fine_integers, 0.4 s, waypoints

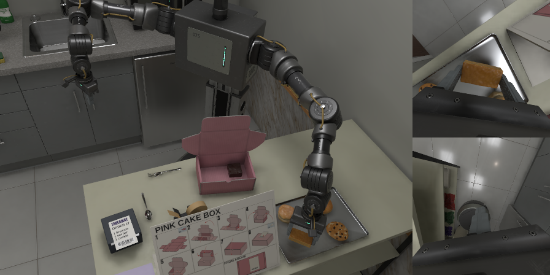R 483 -399 172, -1 0 -100, -26 -97 0, 0. L 556 645 61, 12 3 -99, 9 -100 -2, 82. Base. Camera 1293 602 1194, -62 -31 -71, -49 87 5
48324,-39938,17215,-31141,4056,85,0,55587,64530,6111,-31069,-1374,-1904,8155,0,0,0

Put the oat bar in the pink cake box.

48289,-39950,17229,-31138,4055,76,11,55434,64446,9001,-30741,-1330,-2382,7759,-1,-1,-4
